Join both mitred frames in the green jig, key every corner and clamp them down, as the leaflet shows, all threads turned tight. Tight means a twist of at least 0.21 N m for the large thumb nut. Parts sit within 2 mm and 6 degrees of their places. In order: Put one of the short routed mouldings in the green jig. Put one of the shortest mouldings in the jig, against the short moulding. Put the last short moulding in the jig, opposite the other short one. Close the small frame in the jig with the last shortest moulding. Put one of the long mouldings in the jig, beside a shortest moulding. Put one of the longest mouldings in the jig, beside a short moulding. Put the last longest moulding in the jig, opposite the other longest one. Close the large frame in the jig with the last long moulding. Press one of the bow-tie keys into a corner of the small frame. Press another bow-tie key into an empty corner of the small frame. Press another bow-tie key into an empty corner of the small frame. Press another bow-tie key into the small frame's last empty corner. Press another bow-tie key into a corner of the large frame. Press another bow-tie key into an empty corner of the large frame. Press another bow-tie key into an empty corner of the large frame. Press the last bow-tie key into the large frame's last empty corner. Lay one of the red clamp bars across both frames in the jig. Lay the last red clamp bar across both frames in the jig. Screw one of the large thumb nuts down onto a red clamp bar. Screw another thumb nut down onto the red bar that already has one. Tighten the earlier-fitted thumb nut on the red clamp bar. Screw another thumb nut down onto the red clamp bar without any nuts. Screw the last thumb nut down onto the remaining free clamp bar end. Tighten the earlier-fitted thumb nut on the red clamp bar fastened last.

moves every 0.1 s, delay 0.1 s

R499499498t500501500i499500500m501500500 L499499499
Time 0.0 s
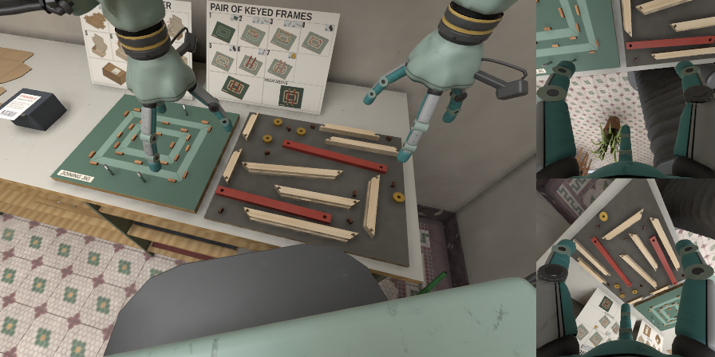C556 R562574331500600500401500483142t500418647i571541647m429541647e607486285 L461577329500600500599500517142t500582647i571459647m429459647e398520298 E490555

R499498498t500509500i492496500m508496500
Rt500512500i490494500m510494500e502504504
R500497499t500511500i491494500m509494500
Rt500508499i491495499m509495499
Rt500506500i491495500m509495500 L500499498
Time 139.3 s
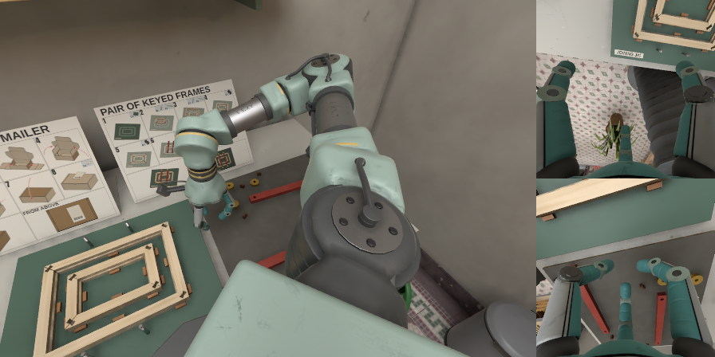C545 R467627347497600497515503599038t500472647i523514646m477514646e534550367 L396582250500600500542500591142t500582647i571459647m429459647e386524180 E435544

R538498530503458499500
R536504529502460499500
R533512527502463498500
R526519521502471498500
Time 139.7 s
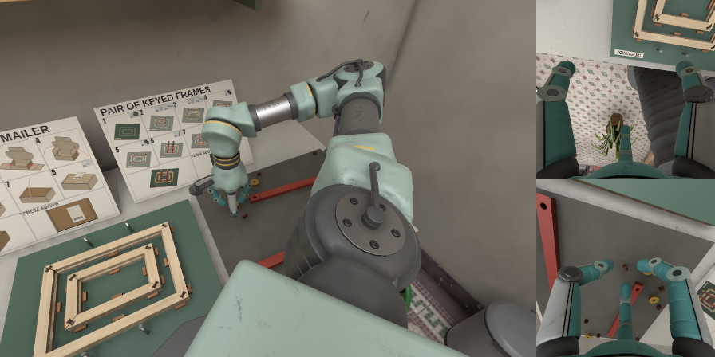C545 R479628357499600499469501595039t500472647i524514646m477514646e548552363 L396582250500600500542500591142t500582647i571459647m429459647e386525180 E435544

R516522513501481499500
R508518505
R503512500
R501505499501499500500
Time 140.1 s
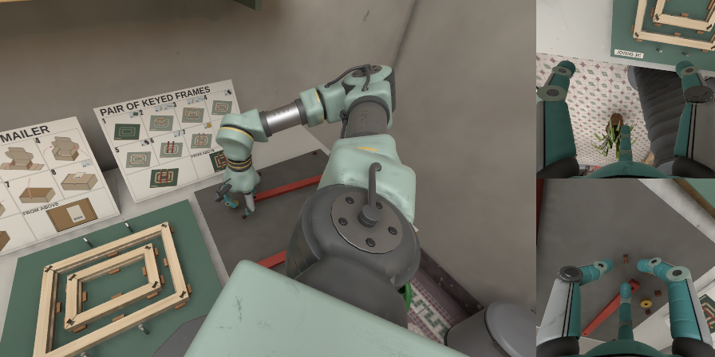C545 R483635361500600499453501588039t500472647i524514646m477514646e550553362 L395582250500600500542500591142t500582647i571459647m429459647e386525180 E435544

hold
hold
hold
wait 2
R501505500500498500500t500506500i496498500m504498500
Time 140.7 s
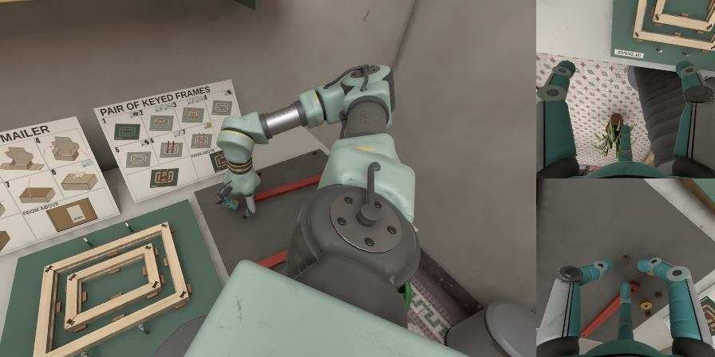C545 R483636361500600500453500588039t500472647i524514646m477514646e550553363 L396582250500600500542500591142t500582647i571459647m429459647e386525180 E435544

R501511501500495500500
R502516501500495499500t500506500i496498500m504498500
R501517501500496500500t500504500i496498500m504498500
R501516500500498500500t500504498i496497498m504497498
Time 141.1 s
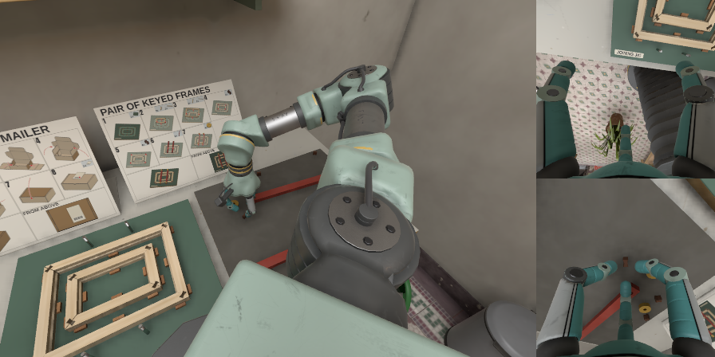C545 R483640362501600500449500586029t500479647i520512646m480512646e548553363 L396582250500600500542500591142t500582647i571459647m429459647e386525180 E435544

R501512499t500512495i485491493m514491493
R501507499t500503499i497498499m503498499
R501503499t500507497i492495496m508495496
Rt500494503i506504504m494504504
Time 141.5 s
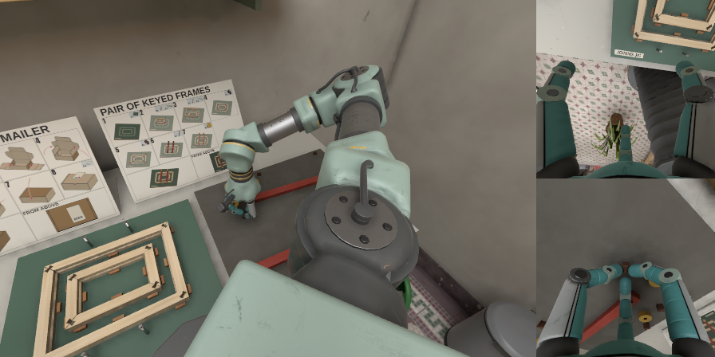C545 R484645362500600500448500585011t500486644i511506643m489506643e547554364 L396582250500600500542500591142t500582647i571459647m429459647e386525180 E435544

hold
hold
hold
Rt500505500i497498500m503498500
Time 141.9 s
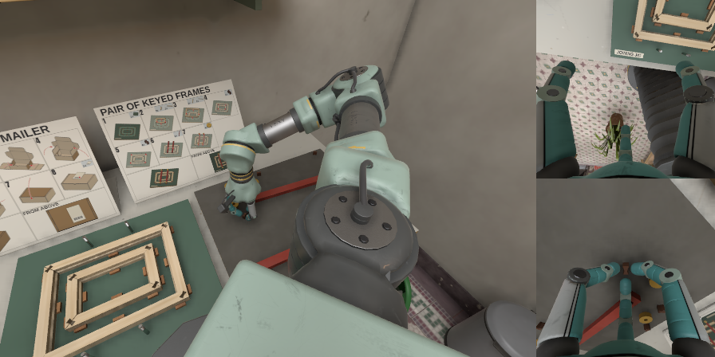C545 R484645362500600500448500585021t500481646i516510646m484509646e546554364 L396582250500600500542500591142t500582647i571459647m429459647e386525180 E435544

Rt500505500m504498500
Rt500505500i496497500m504498500
Rt500505500i496498500m504498500
Rt500505500i496498500m504498500
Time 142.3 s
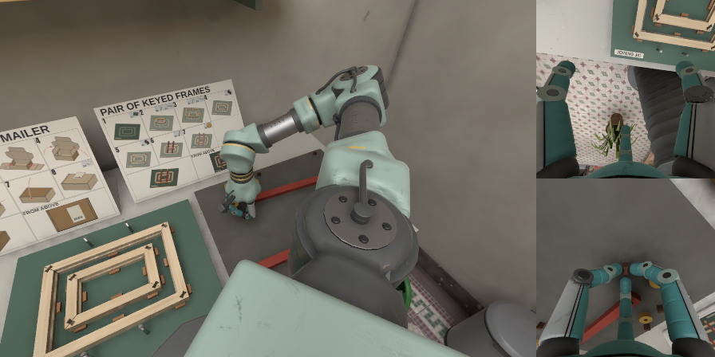C545 R484645362500600500448500585013t500487647i513507646m487508646e546554364 L396582250500600500542500591142t500582647i571459647m429459647e386525180 E435544

Rt500505500i496498500m504498500
Rt500501500i500499500m504497500
Rt500499500m504497500
Rm504497500
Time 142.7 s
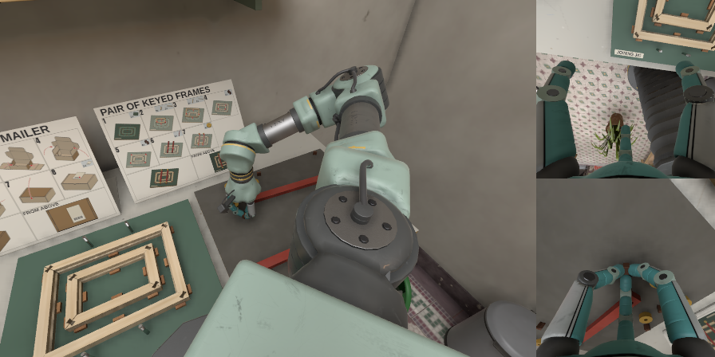C545 R484645362500600500448500585006t500490647i511507647m492505647e547554364 L396582250500600500542500591142t500582647i571459647m429459647e386525180 E435544

Rt500501499i499499499
Rt500505498i494497497m504498497
Rt500507497i493496496m505498496
Ri493496497
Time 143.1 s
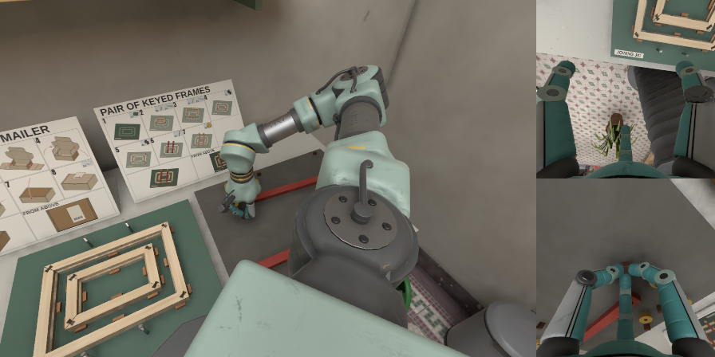C545 R484645362500600500448500585003t500490647i510506646m494503646e547554364 L396582250500600500542500591142t500582647i571459647m429459647e386525180 E435544

Rt500505498
Rt500504498
Rm504497498
R500492498
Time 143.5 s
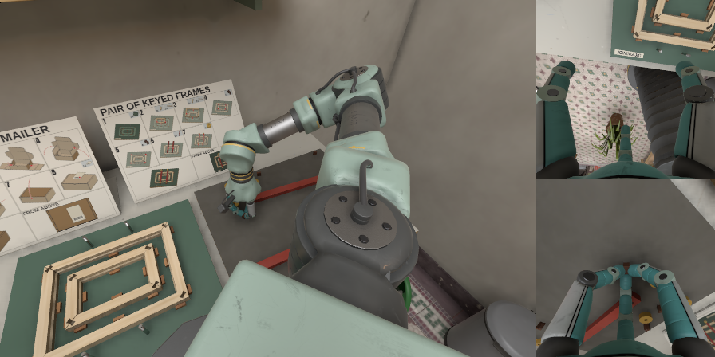C545 R484645362500600500448500585003t500491646i510506647m494504646e546554364 L396582250500600500542500591142t500582647i571459647m429459647e386525180 E435544

R500480498
R500465498
R499454498500501500500
R491451493500506500500
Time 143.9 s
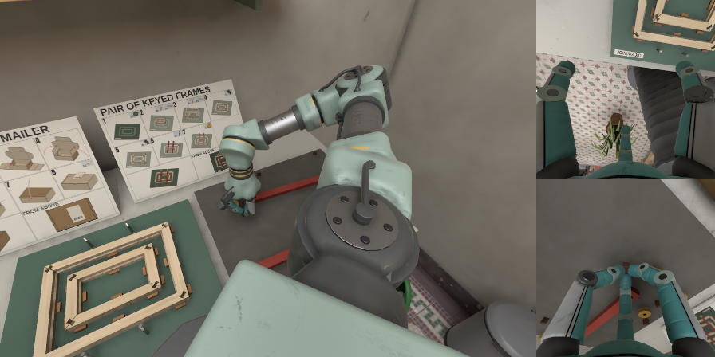C545 R484638362500600500448500585003t500490646i510506647m494503646e550553362 L396582250500600500542500591142t500582647i571459647m429459647e386525180 E435544

R477457486500515500500t500505498i494495496m505497497
R461469478500525500500t500506497i493494495m506497496
R449482472500533500500i492494495m507497496
R443492468500537501500t500507497
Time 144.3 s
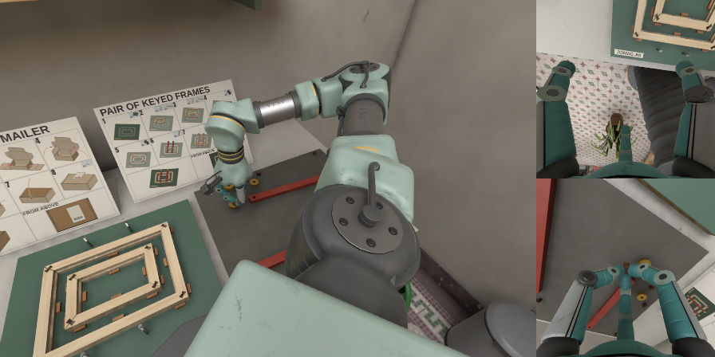C545 R475625357500600500465500594002t500491646i510506646m494503646e541551365 L395582250500600500542500591142t500582647i571459647m429459647e385525180 E435544

R441497467500539501500e432493510
R442499466500539502500m506497497e430496506
R442498466500539502500e428499501
R442498466500539502500e430502497
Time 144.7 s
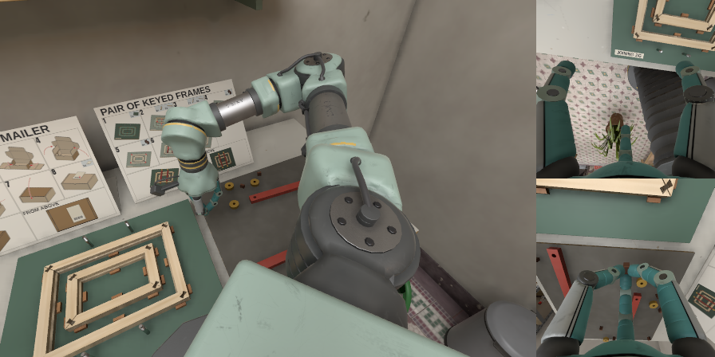C545 R455624347499600500509500600002t500491647i509506646m494503646e518549368 L396582250500600500542500591142t500582647i571459647m429459647e386524180 E435544

R441499466500540502500
R443501468500539502500
R446504469499536502500
R457508475499529502500
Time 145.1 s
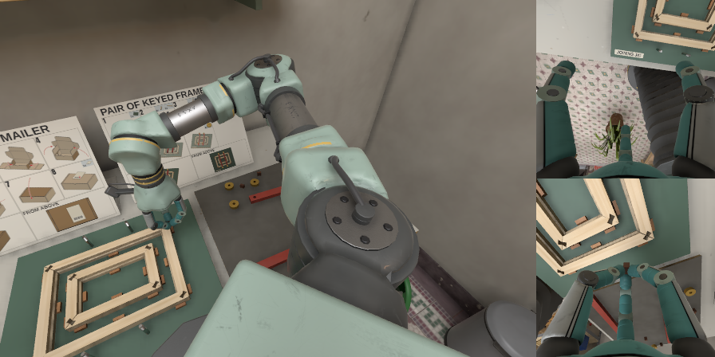C545 R435624336498600501553500585002t500491647i509506646m494503646e496551365 L396582250500600500542500591142t500582647i571459647m429459647e386524180 E435544

R471513482499520501500
R486513490500511501500t500505497i494494496m505497497
R495509495t500504498i495495497m503498498
R499504498500502501500
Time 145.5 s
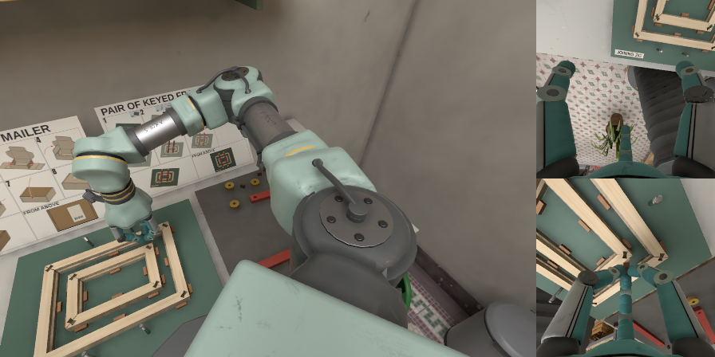C545 R425629330497600501571501571002t500491647i510506646m494503646e488555362 L396582250500600500542500591142t500582647i571459647m429459647e387524180 E435544

hold
R500499499
hold
hold
hold
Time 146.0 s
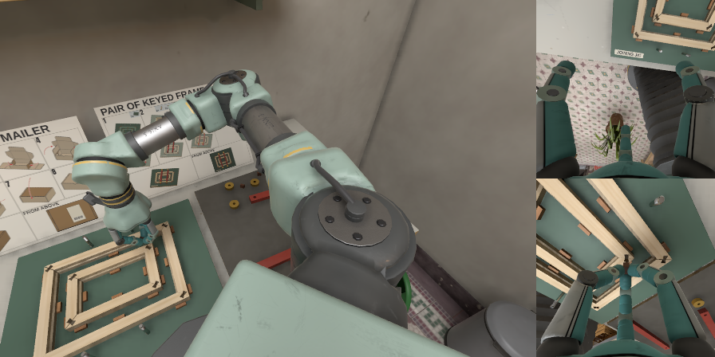C545 R425629330497600501571502570003t500490647i510506646m494503646e488555362 L396582250500600500542500591142t500582647i571459647m429459647e386524180 E435544

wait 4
R501499499
hold
hold
R501506500
R502512500
R502517500500500501500
R502516499
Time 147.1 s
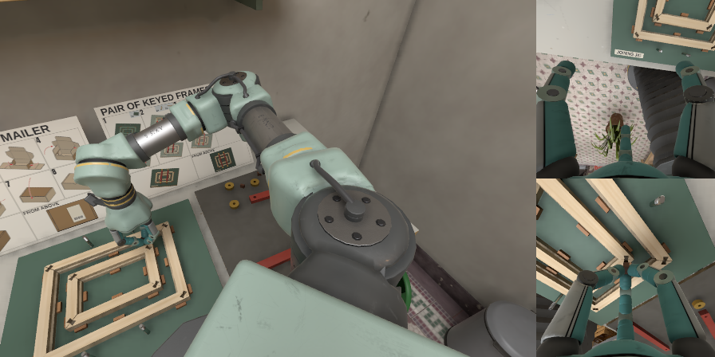C545 R425632331497600501571502570003t500490647i510506646m494503646e488557362 L396582250500600500542500591142t500582647i571459647m429459647e386524180 E435544

R501511499
Rt499505497m503499498
R501501499
hold
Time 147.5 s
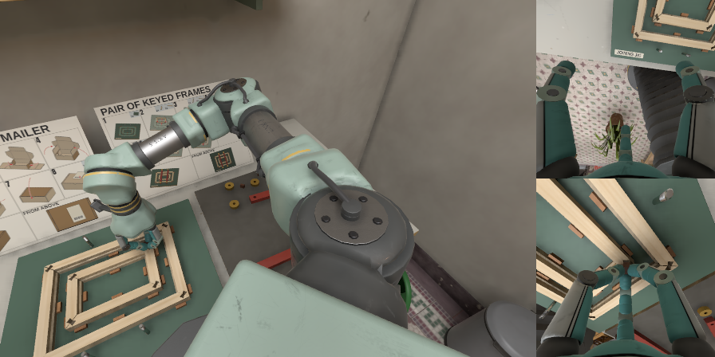C545 R425636331496600501571503570003t500491646i510506646m494504646e488559362 L396582250500600500542500591142t500582647i571459647m429459647e386524180 E435544

R501499499
hold
hold
hold
hold
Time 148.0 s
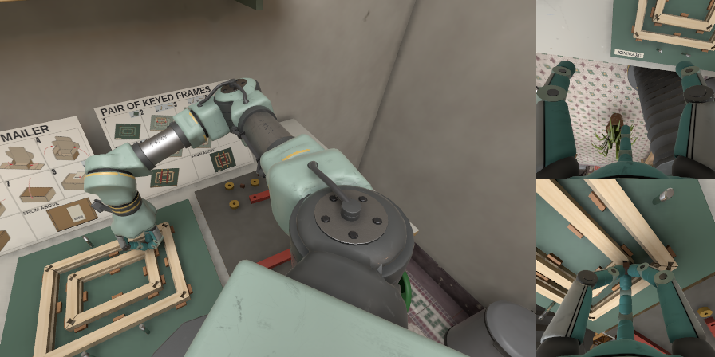C545 R425636331496600501571503570002t500491646i510506646m494504646e488559362 L396582250500600500542500591142t500582647i571459647m429459647e386524180 E435544

R500499499499499501500
R500501499498498501500
R501501500498497501500
R501501500499496500500
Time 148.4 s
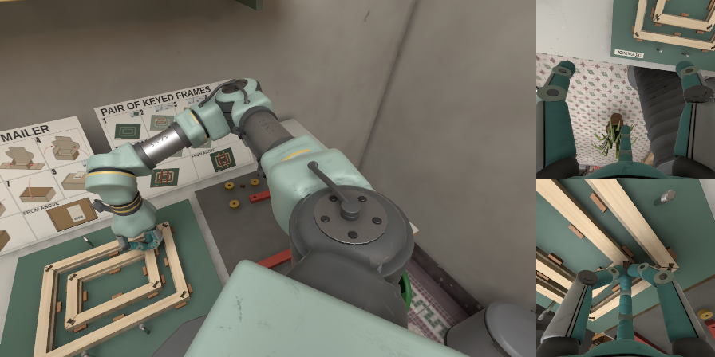C545 R425637331495600499570504571002t500491646i510506646m494504646e489560362 L396582250500600500542500591142t500582647i571459647m429459647e386524180 E435544

R501500498500501500500
R500500496500505500500
R500499496500502500500
R500499499500497500500
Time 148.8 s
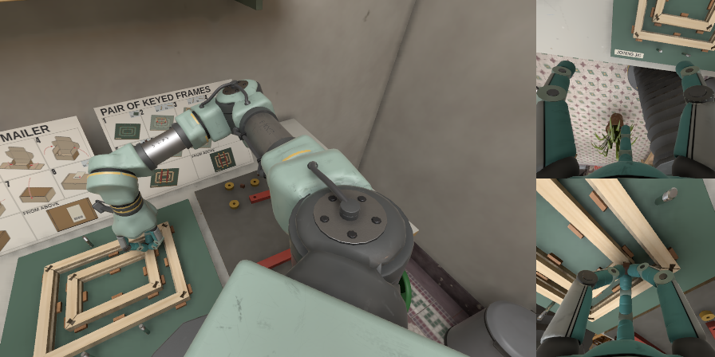C545 R425637330495600499571505570002t500491646i510506646m494504646e489560362 L396582250500600500542500591142t500582647i571459647m429459647e386524180 E435544

R501499500500499500500
R502499499500504500500
R501500499500504500500
R500500499501499500500
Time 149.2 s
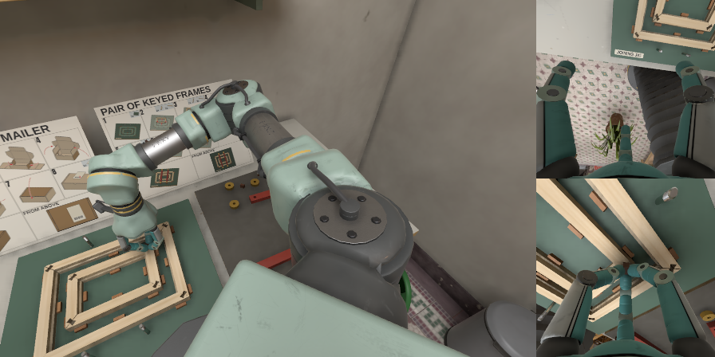C545 R425638330495600498572505569003t500491646i510506646m494504646e489560362 L396582250500600500542500591142t500582647i571459647m429459647e386524180 E435544

hold
hold
hold
hold
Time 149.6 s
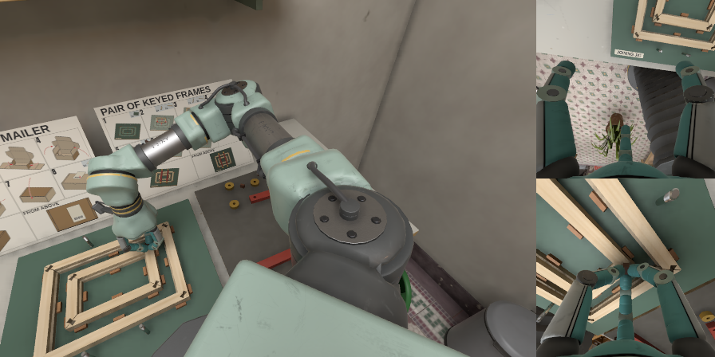C545 R425638331495600499570504571003t500491646i510506646m494504646e488560362 L396582250500600500542500591142t500582647i571459647m429459647e386524180 E435544

hold
Rt500502499i497498498m502499499
Rt500501500i499500500m501500500
Rt500498500i501501500m499501500
Rt500497500i503501500m497502500
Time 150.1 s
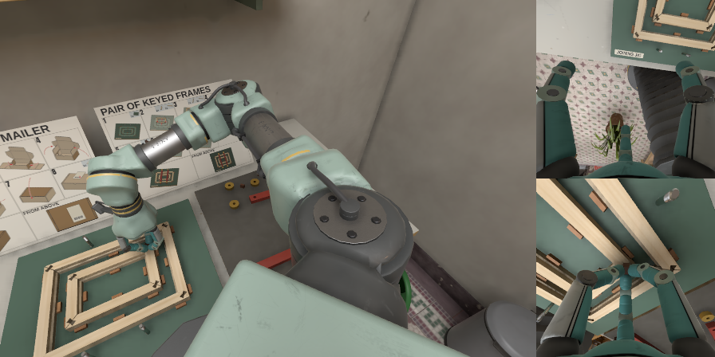C545 R425638331495600499570504571004t500490647i510507647m494504646e488560362 L396582250500600500542500591142t500582647i571459647m429459647e386524180 E435544

Rt500496500i504501500m496502500
Rt500493500i507503500m492505500
Rt500494500i504502500m492504501
Rt500495500
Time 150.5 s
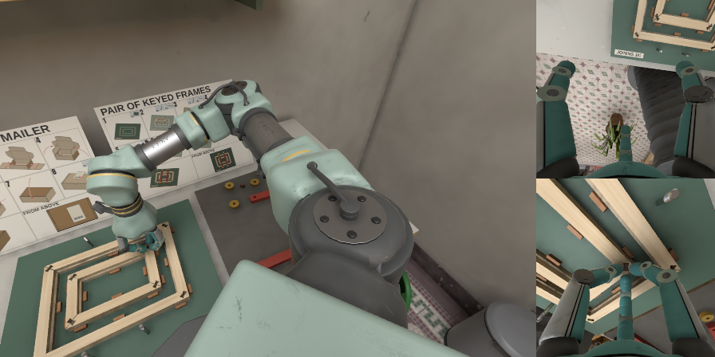C545 R425638331495600499570504571015t500484646i515509647m488507646e488560362 L396582250500600500542500591142t500582647i571459647m429459647e386524180 E435544

hold
Ri501500500m498501500
hold
R501498499
R500495499
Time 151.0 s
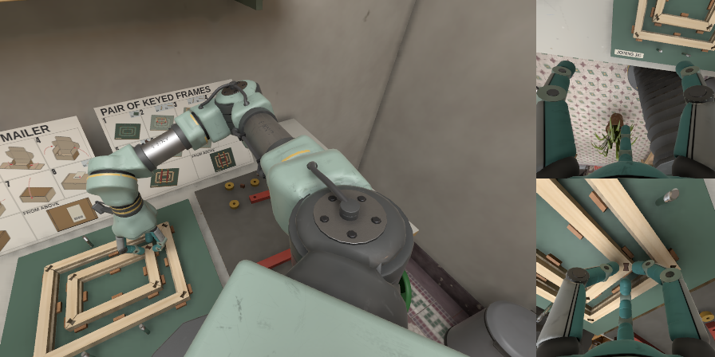C545 R425638331495600499570504571023t500481646i517509647m483510646e488560362 L396582250500600500542500591142t500582647i571459647m429459647e386524180 E435544

R498490499
R492487501500500498500
R484489503500500496500
R482494503500500495500
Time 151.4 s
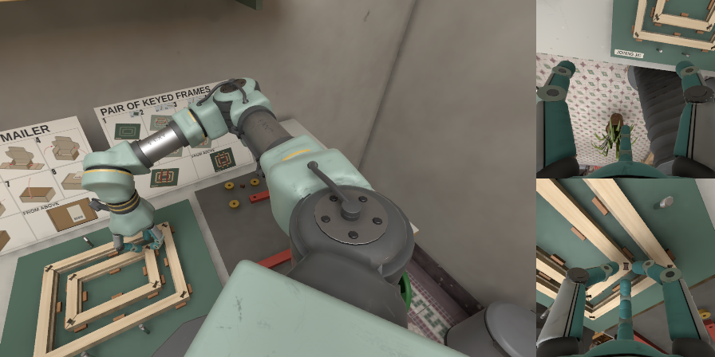C545 R422635331497600499570503571023t500481646i517509647m483510646e486558362 L396582250500600500542500591142t500582647i571459647m429459647e386524180 E435544

R485499502
R493504500
R498507500
R501508499
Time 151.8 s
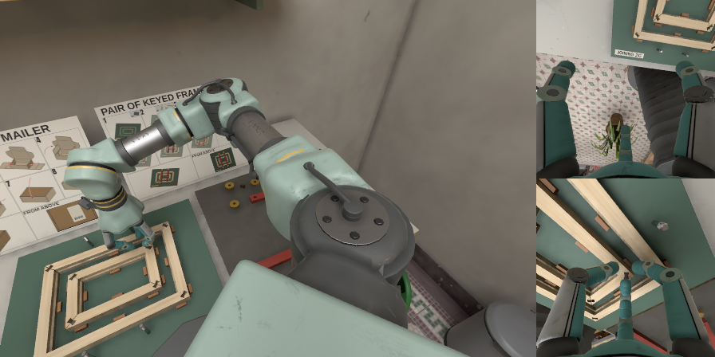C545 R419636332500600499570501571023t500481646i517509647m483510646e482559360 L396582250500600500542500591142t500582647i571459647m429459647e387524180 E435544

R501506499
R501504499
hold
hold
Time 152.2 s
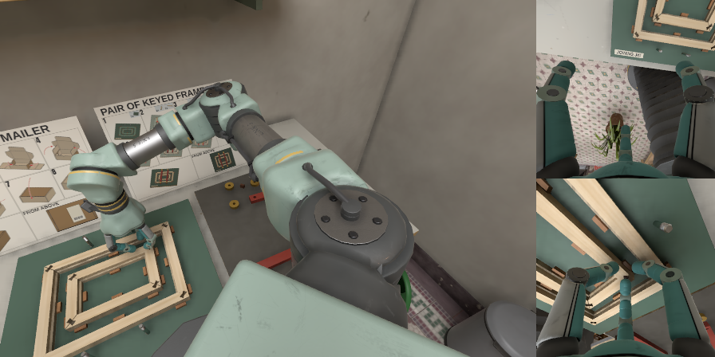C545 R419638332500600499570501571023t500481646i517509647m483510646e481560360 L396582250500600500542500591142t500582647i571459647m429459647e386524180 E435544

hold
R502488500
R505476504m499500501
R516468514501501500500m500500501
R528470525
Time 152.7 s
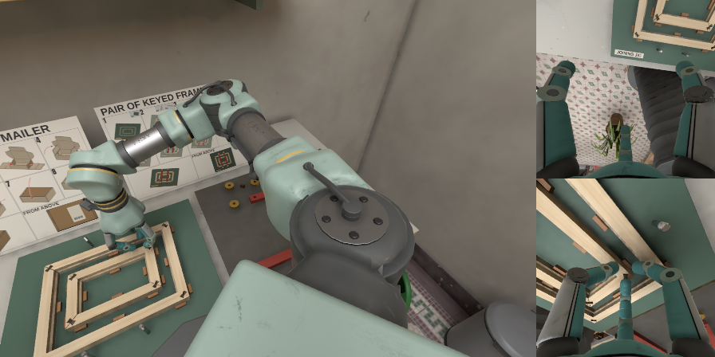C545 R420634333500600499570501571023t500480646i517509647m483510647e484556361 L396582250500600500542500591142t500582647i571459647m429459647e387524180 E435544

R540479536500502500500
R545487542500503500500
R548494545
R548497545500503500500
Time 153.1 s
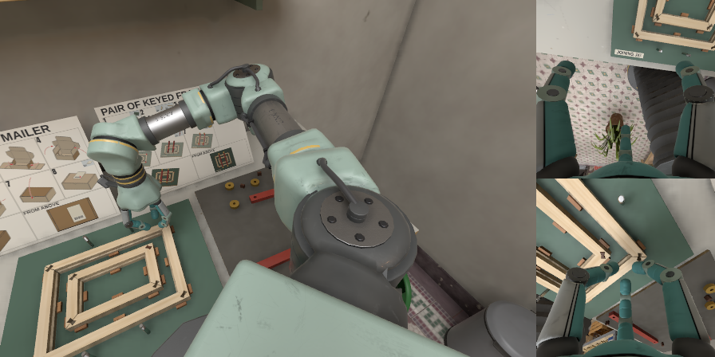C545 R432627345500600500572501569023t500480646i517509647m483510647e501553366 L396582250500600500542500591142t500582647i571459647m429459647e386524180 E435544

R548498545
R548498545500503500500
R549499546500503499500
R549499546500503499500
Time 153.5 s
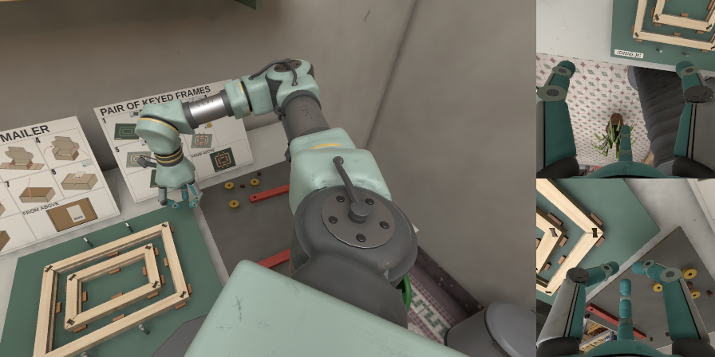C545 R448627361499600499574501567023t500480646i517509647m483510647e520552368 L396582250500600500542500591142t500582647i571459647m429459647e386524180 E435544

R549499546500503499500
R549499545
R547501543501502500500
R544504541501502500500
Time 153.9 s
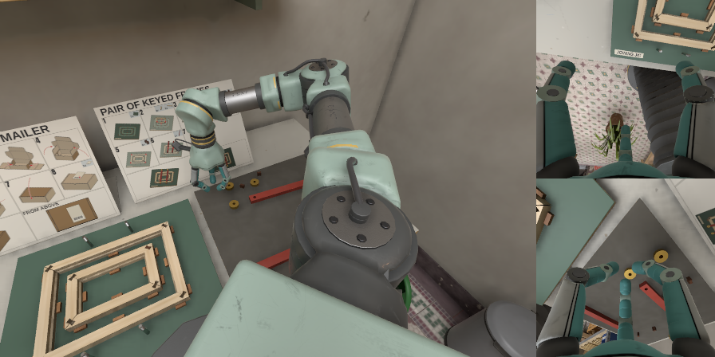C545 R465627377500600499576501565023t500480646i517509647m483510647e535552367 L396582250500600500542500591142t500582647i571459647m429459647e386524180 E435544

R539510536501503500500
R533515530
R522519520
R513518510
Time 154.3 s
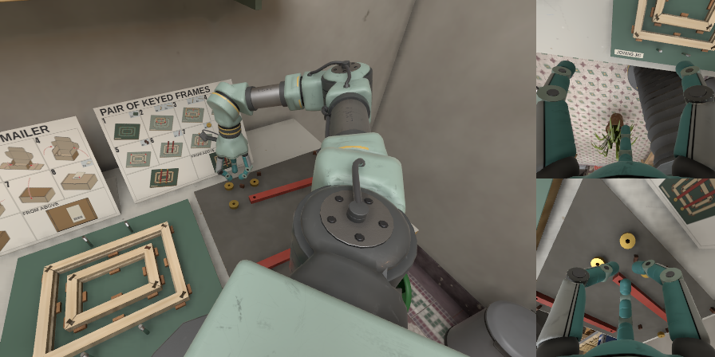C545 R477631390500600499578501562023t500480646i517509647m483510647e541553365 L396582250500600500542500591142t500582647i571459647m429459647e386524180 E435544

R506513503
R503507500
hold
hold
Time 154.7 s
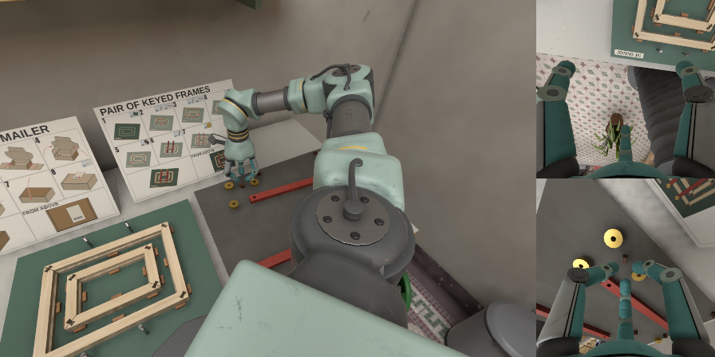C545 R480636392500600500578500562023t500480646i517509647m483510647e541554365 L396582250500600500542500591142t500582647i571459647m429459647e386524180 E435544

hold
hold
R500498499
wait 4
R500498498
hold
hold
R501505497500503500500
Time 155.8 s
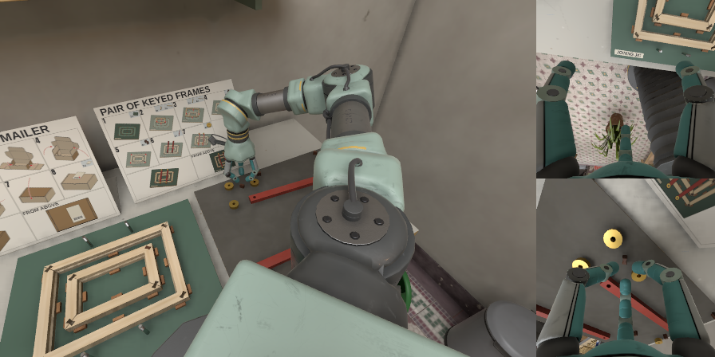C545 R479636392500600500578500562023t500480646i517509647m483510647e541554365 L396582250500600500542500591142t500582647i571459647m429459647e386524180 E435544

R502512496500504500500
R502517496500505500500
R501517497
R501514498
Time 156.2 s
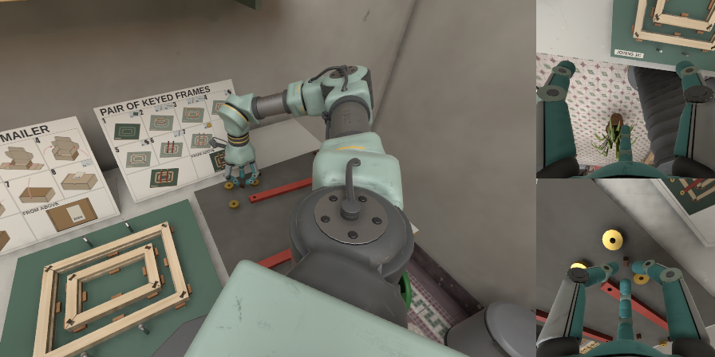C545 R480640391500600499581500559023t500480646i517509647m483510647e540555365 L396582250500600500542500591142t500582647i571459647m429459647e386524180 E435544

R501511498
R501507498
hold
hold
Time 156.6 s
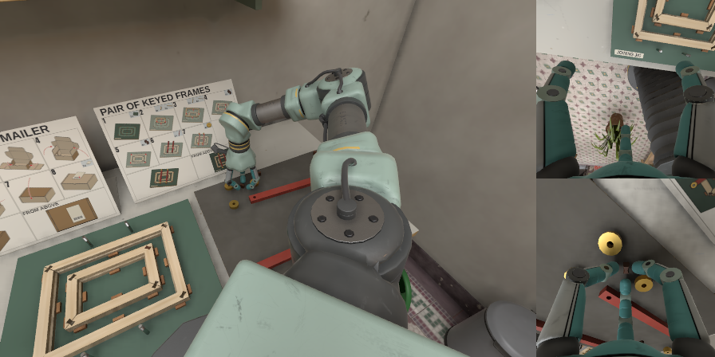C545 R480645391500600499581500558023t500480646i517509647m483510647e539556366 L396582250500600500542500591142t500582647i571459647m429459647e386524180 E435544

hold
Rt500504500i496498500m505497499
Rt500505500
Rt500505500i496498500m505497500
Rt500505500i495498500m504498500
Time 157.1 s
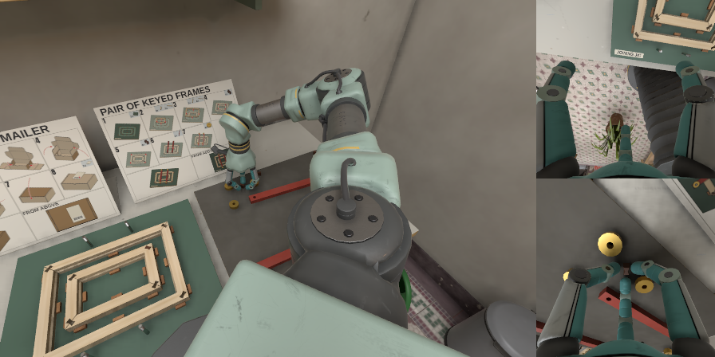C545 R480645391500600499581500558015t500484647i514508647m487507646e539556366 L396582250500600500542500591142t500582647i571459647m429459647e386524180 E435544

Rt500505500i496498500m504498500
Rt500505500i495497500m505497500
Rt500505500i495497500
Rt500499500i500499500m505497500
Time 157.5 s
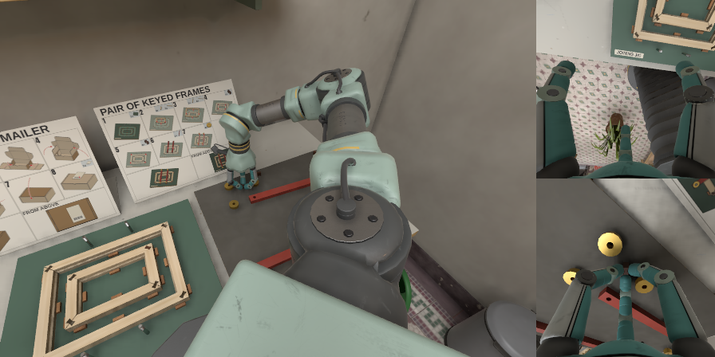C545 R480645391500600499581500558006t500489647i510506647m492505647e539556366 L396582250500600500542500591142t500582647i571459647m429459647e386524180 E435544

Rt500502499i497498498m502499499
Rt500505497i493495495m505497496
Rt500509496i489494494m507496495
R500499499
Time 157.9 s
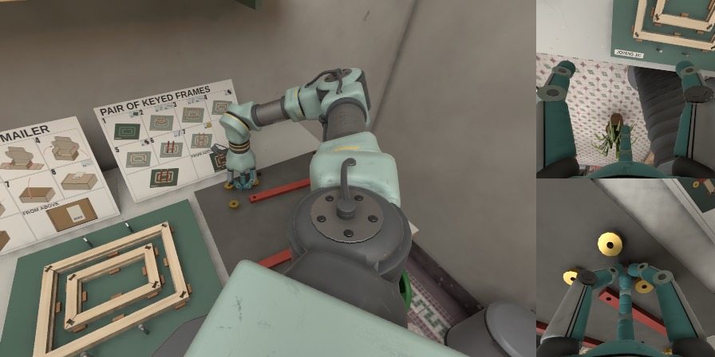C545 R480645391500600499581500558003t500490647i509506647m494503646e539556366 L396582250500600500542500591142t500582647i571459647m429459647e386524180 E435544

Ri491494495
Ri492493495
R501496498
R501485498
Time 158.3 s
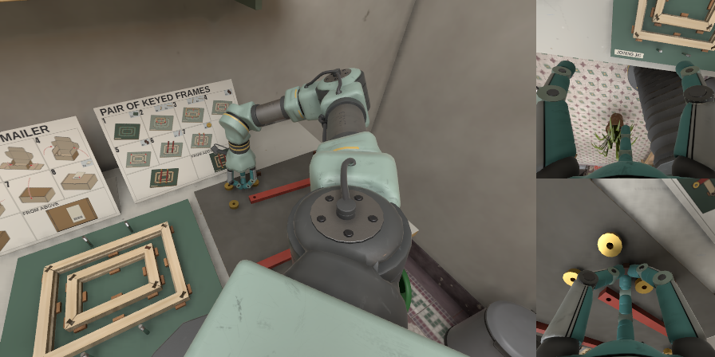C545 R480645391500600499581500558002t500491646i509506647m494503646e539556366 L396582250500600500542500591142t500582647i571459647m429459647e386524180 E435544

R500471498
R499456497501501500500
R497449492501504500500
R490453478500510499500
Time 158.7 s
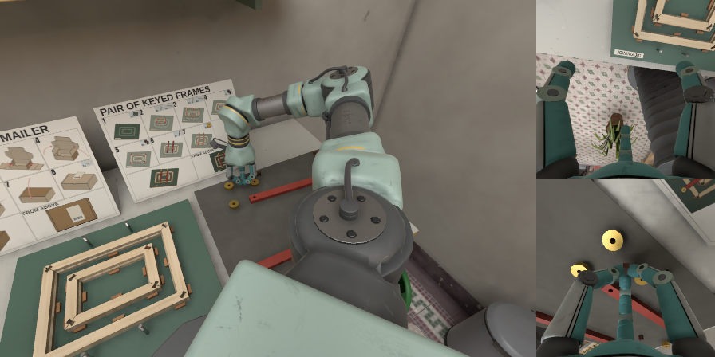C545 R480635390500600500582500558002t500491647i509506647m494503646e543553365 L396582250500600500542500591142t500582647i571459647m429459647e386524180 E435544

R481463462500517499500
R473478448500524499500e485495504
R469488441501528500500e478496505 Le500499502
R467495437501529500500e471497507
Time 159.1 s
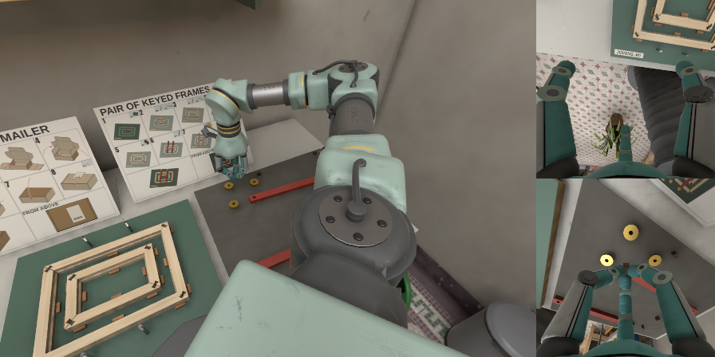C545 R473625378501600500592499540002t500491647i509506647m494503646e540552366 L395582250500600500542500591142t500582647i571459647m429459647e386524180 E435544

R468498436501530500500i492492495
R468499435501530500500
R468498435501531500500
R468498435501531501500
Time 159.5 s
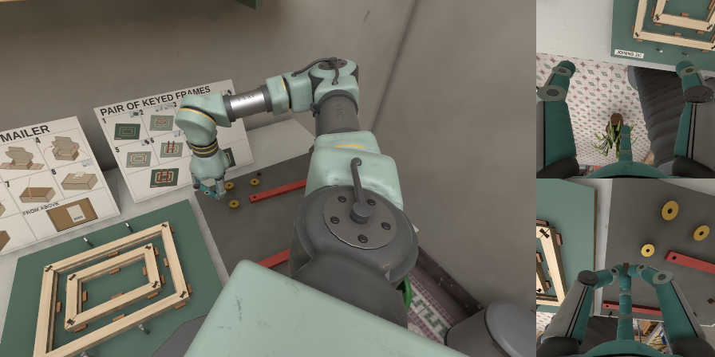C545 R462624357501600502600499506002t500491647i509506647m494503646e528552368 L396582250500600500542500591142t500582647i571459647m429459647e386524180 E435544

R468499435500531501500
R467499436500530501500e437505497
R467499436500530501500e434509493
R468499436501530501500e432510489
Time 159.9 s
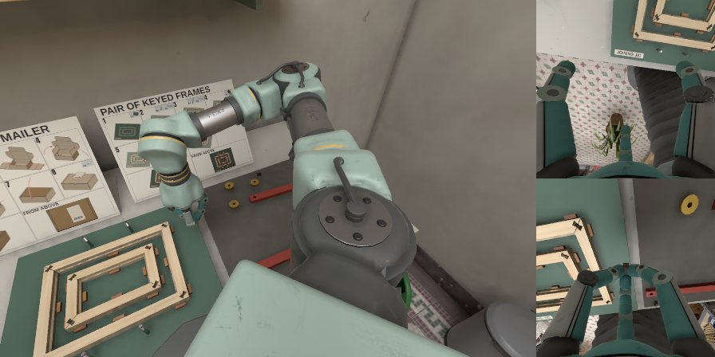C545 R450624335501600502596500471002t500491647i509506647m494503646e508554367 L396582250500600500542500591142t500582647i571459647m429459647e386524180 E435544

R469499437501530501500
R471502440501528501500
R474506447500525501500
R480511460500519501500
